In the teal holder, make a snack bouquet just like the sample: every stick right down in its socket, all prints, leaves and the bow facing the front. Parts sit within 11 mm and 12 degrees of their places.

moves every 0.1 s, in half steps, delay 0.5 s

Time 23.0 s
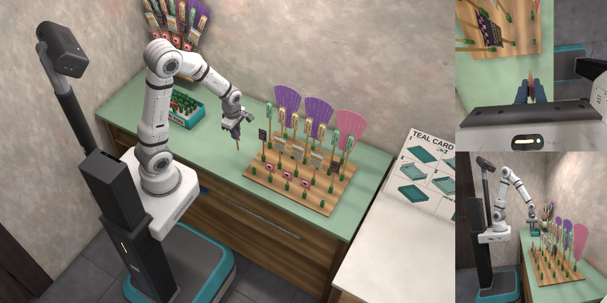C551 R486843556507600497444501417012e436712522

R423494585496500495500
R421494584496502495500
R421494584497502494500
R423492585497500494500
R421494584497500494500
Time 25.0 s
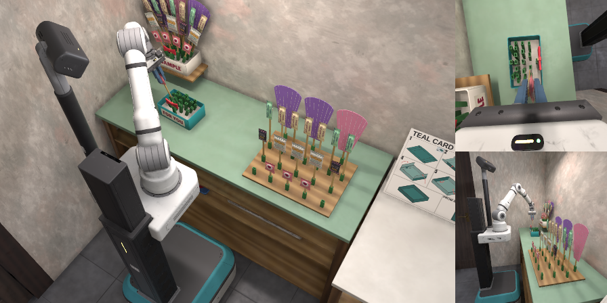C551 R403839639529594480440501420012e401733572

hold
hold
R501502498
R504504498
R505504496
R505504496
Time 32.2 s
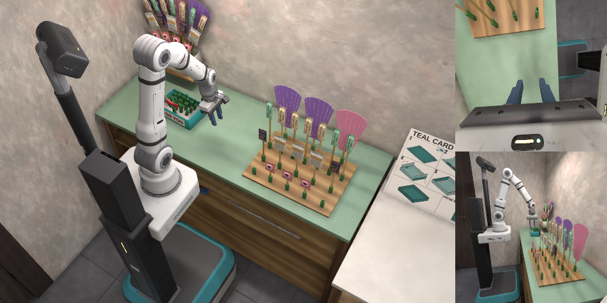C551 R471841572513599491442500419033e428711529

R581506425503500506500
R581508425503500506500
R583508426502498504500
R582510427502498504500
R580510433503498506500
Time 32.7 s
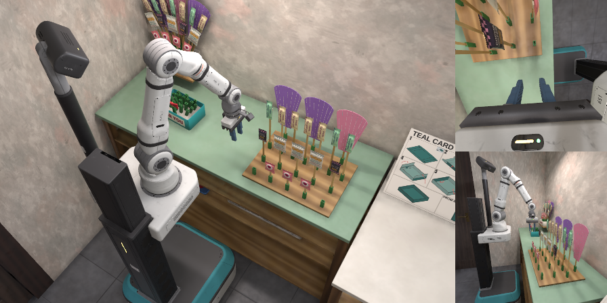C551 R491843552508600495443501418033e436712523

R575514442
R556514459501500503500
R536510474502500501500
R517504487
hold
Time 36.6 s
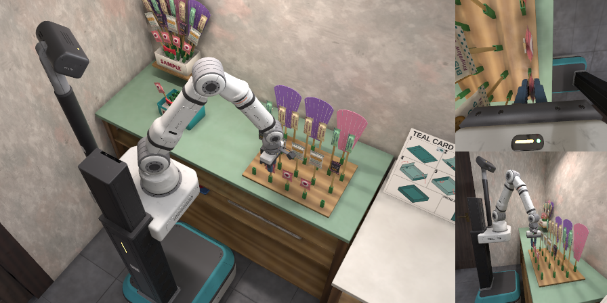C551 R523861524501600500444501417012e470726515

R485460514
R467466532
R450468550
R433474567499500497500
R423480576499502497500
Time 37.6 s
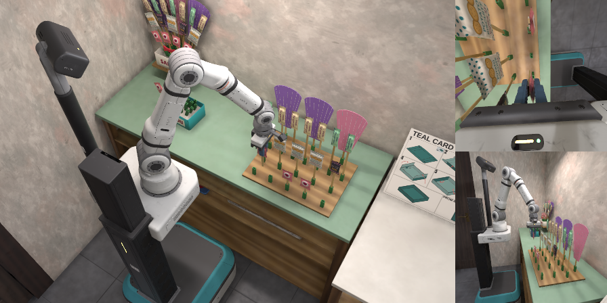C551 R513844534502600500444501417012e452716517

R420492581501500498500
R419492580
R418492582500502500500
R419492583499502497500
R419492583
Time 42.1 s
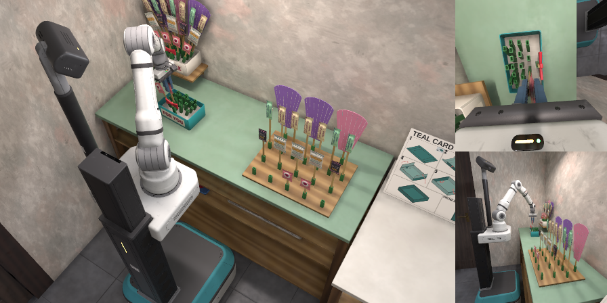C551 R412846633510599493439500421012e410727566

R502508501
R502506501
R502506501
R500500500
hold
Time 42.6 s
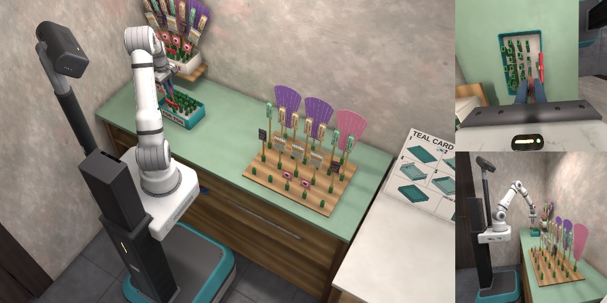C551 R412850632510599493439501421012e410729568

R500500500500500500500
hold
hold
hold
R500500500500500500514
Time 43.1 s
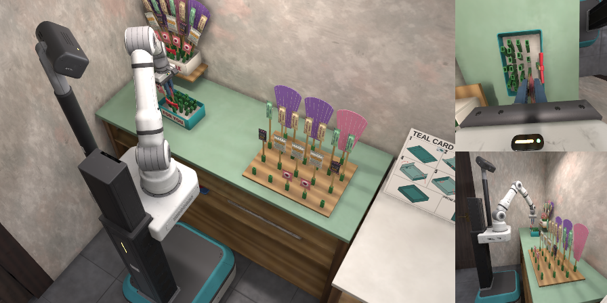C551 R413850632510599493439501421012e410729568

hold
hold
hold
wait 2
R499488502
R499476502
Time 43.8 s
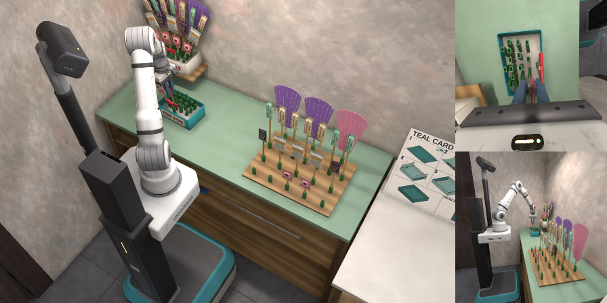C551 R413851632510599492439500421023e410729568

R496460502
R494452503
R494456503
R497468501
R499484502
hold
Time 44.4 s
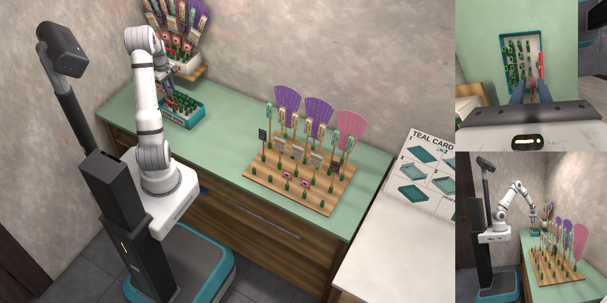C551 R412847632510599493439500421026e410728567

R500500500
hold
R501498498
R500488500e500488500
R500474500e500474500
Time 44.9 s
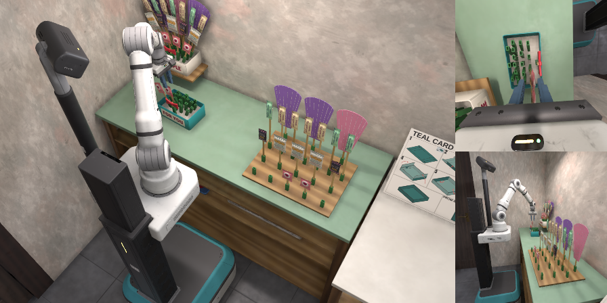C551 R411839633510599493439500421026e410725563

R500460500e500460500
R500458500e500458500
R500466500e499464502
R500482500e499480502
hold
hold
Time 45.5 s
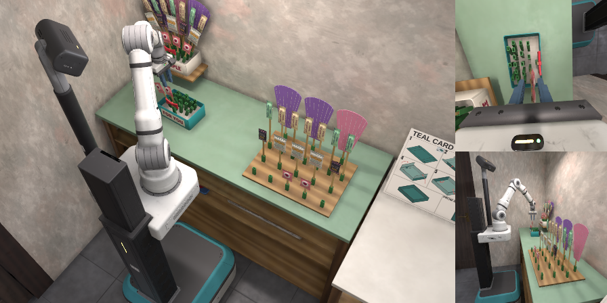C551 R411836633510599493439500421026e410723563

R509500489500500500507
R523502476
R541504457502500501500
R558506441
R569506429502498501500
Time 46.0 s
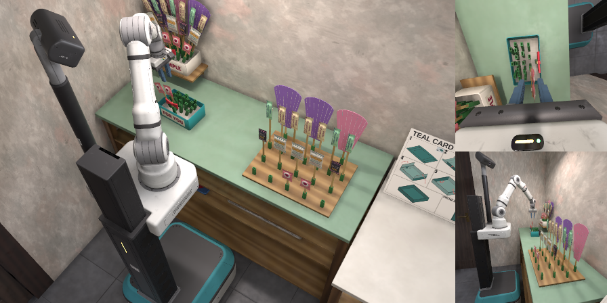C551 R411830633510599493439500421026e410715563

R573508422
R576508421502500501500
R577508420502500501500
R577508420501498503500
R576508421
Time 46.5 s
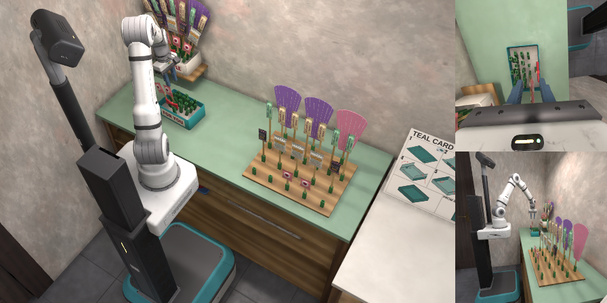C551 R419831625510599493439501421033e413712558

R576510421
R576510421500500500500
R577508420502498501500
R577508420
R576508421
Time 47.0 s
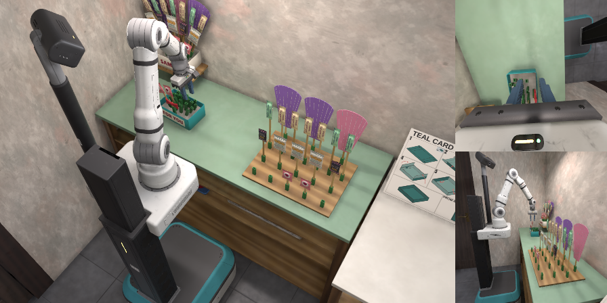C551 R439833605508600495440501420033e421706545

R578508422500500500500
R578510422502498501500
R579510421502498501500
R576508421
R576508421500500500500
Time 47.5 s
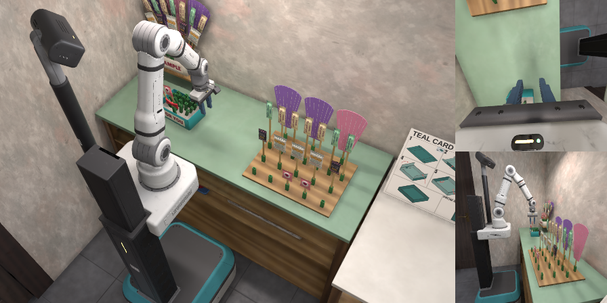C551 R459835584507600497441501419033e428704535

R578510422499498502500
R580510422501498503500
R579510424
R579510424
R581510425500498500500
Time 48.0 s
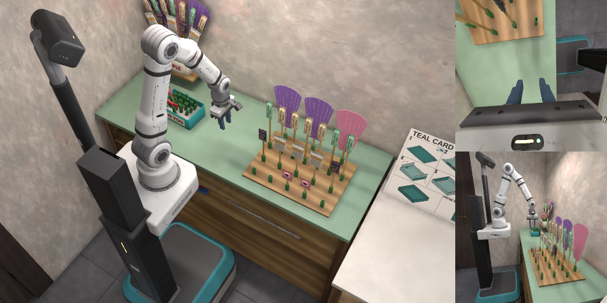C551 R479838564505600498442502419033e437703528

R584512427
R587512430
R588512433499500502500
R589514434501498503500
R589516434
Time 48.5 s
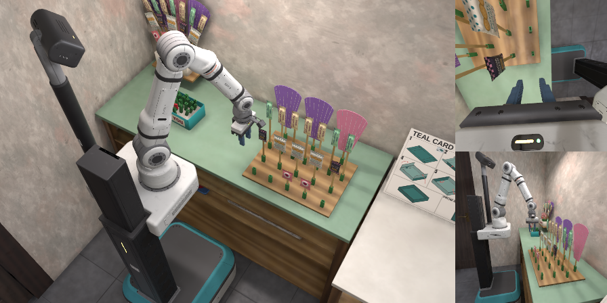C551 R499840543504600499442502418033e448706522

R582516439
R572516447500500500500
R557514462
R540510475500498500500
R519504488
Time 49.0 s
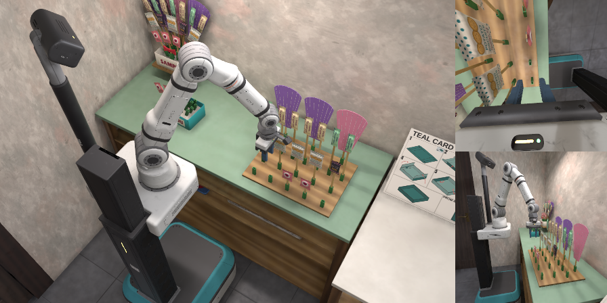C551 R522844525502600500444501417033e463712515

R505500496500500500500
R500500500
hold
R500502500
R499508502
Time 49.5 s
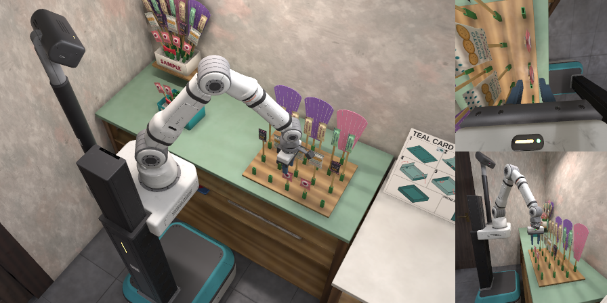C551 R538848513501600501444501417033e475720509

R501518503
R501530503
R502540501
R500546500
R500544500
R500536500
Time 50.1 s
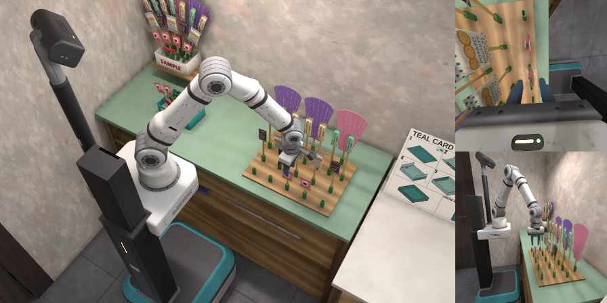C551 R539848512501600501444501417033e476721509

R500524500
R500512500
hold
hold
R500500500500500500475
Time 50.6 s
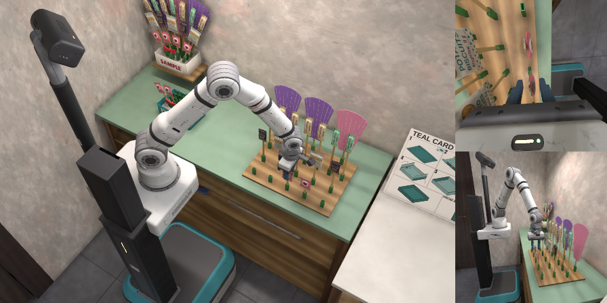C551 R539859513500600501444501417033e482726509

hold
hold
hold
hold
hold
hold
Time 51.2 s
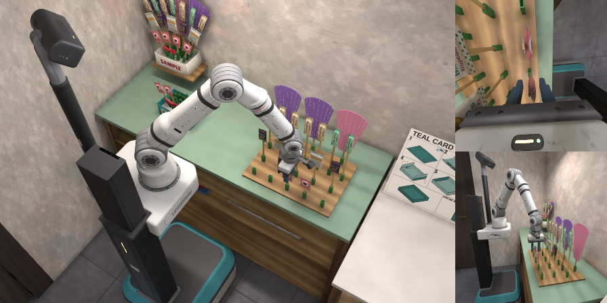C551 R539862513501600501444501417033e484728509

R500500500500500500495
R500500500500500500504
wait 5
R500484500
R500468500
R498452499
R497448501
R493452505
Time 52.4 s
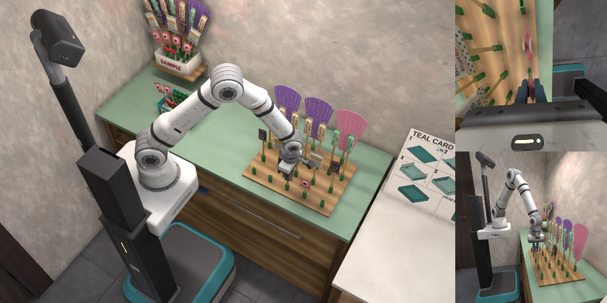C551 R539862513501600501444501417012e484728509

R486460513
R465464528
R447466548
R427472562501502503500
R418478570502502504500
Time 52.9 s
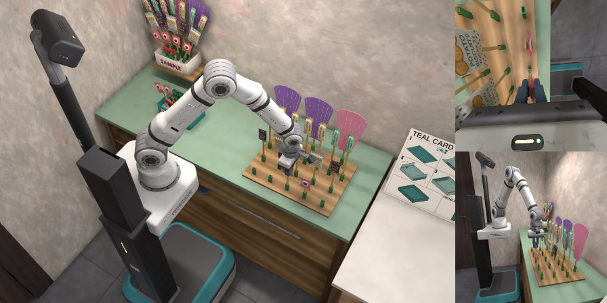C551 R539852513501600501444501417012e479723509

R416484573
R415486575503502502500
R414488577
R414490577502502504500
R415492578
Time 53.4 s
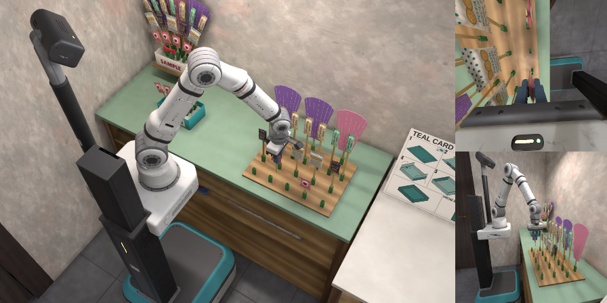C551 R526844524500600501444501417012e468715513

R418494582502502504500
R419494583
R419494583502502504500
R419494583
R419496583504500505500
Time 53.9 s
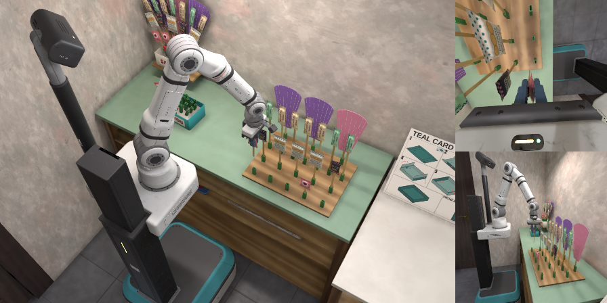C551 R504841544498600503442501418012e454708521

R418496584
R420496585502502504500
R420496585502502504500
R420498585
R419498583503502502500
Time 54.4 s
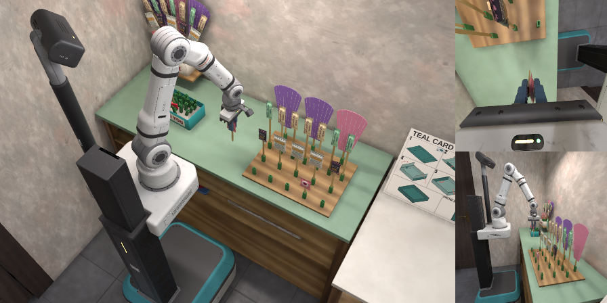C551 R482839565497600503442501419012e443705528

R419498583502502504500
R418498584504502505500
R418498584
R418498584502502504500
R418500584502502504500
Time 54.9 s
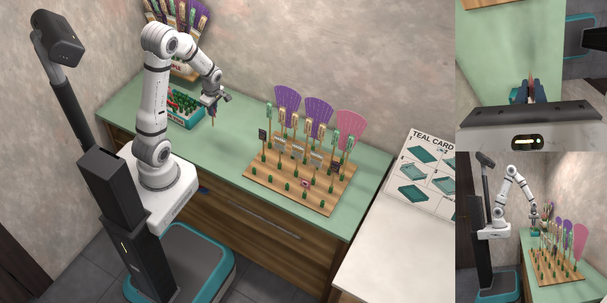C551 R461838586495600505441501419012e434705536

R423502580502502504500
R431504571
R448504553502500504500
R464504537
R483500520
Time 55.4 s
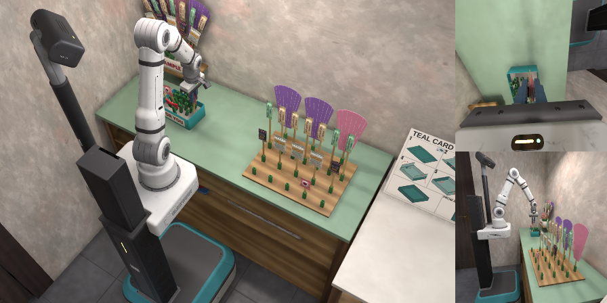C551 R440838607493600507439501421012e427707546

R493500508
hold
hold
hold
R500502500
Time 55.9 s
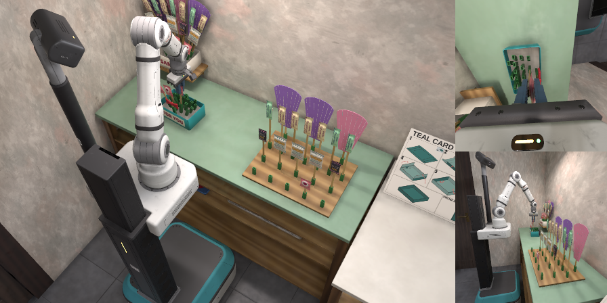C551 R426839622491599508439501421012e421711555

R500506500
R499508502
R501508503
R499508502
R500510500
R498512499
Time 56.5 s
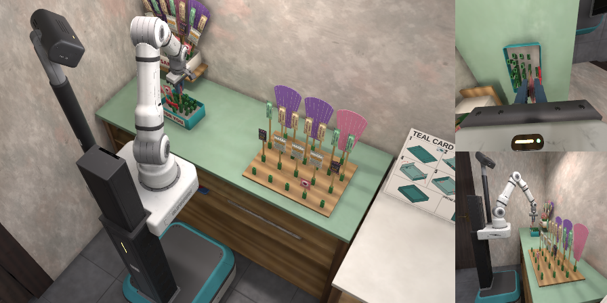C551 R425839622491599508439501421012e421711556

R499512502
R499512502
R499510502
R499510502
R499510502500502500500
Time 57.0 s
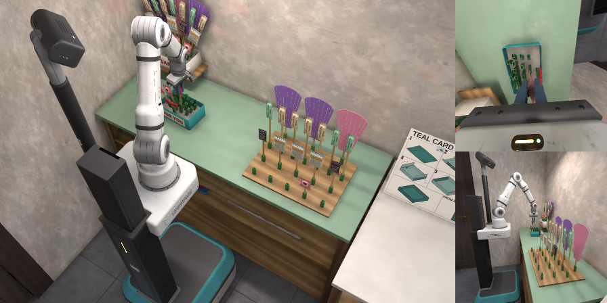C551 R425842622491599508439501421012e421712557

R499512502
R500512500
R500512500
R499512502
R499512502
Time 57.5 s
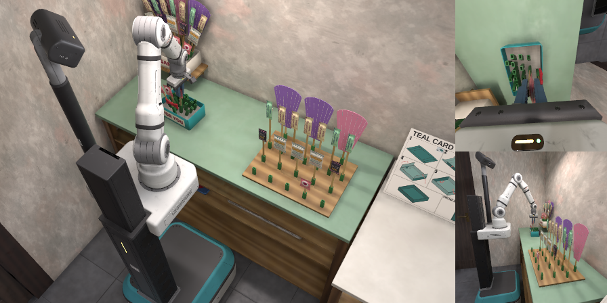C551 R425845623491599508439501421012e421714560

R499510502
R500510500
R500512500
R499512502
R499508502
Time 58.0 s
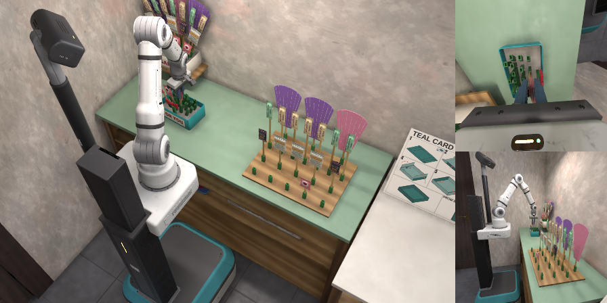C551 R425848623491599508438501421012e422715562

R499506502
R500506500
R500500500
hold
hold
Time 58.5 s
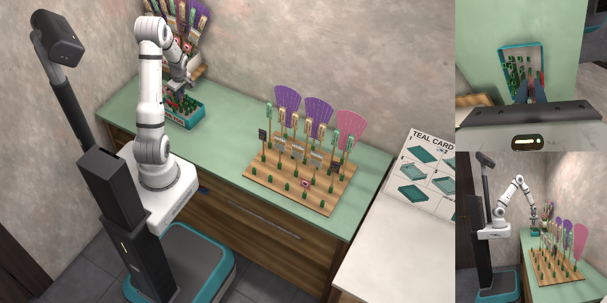C551 R424851623491599508438501421012e422717564

hold
hold
hold
R500500500500500500514
hold
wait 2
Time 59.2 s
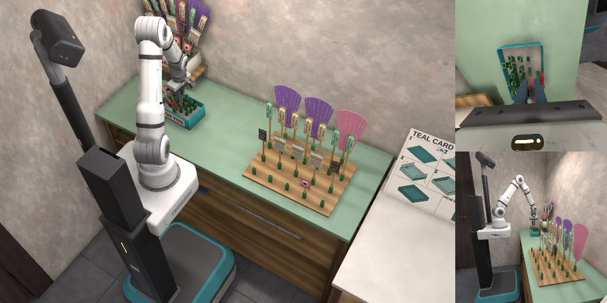C551 R424851623491599508438501421012e422717565

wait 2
R501484498
R504468498
R505452496
R507446492
R512450488
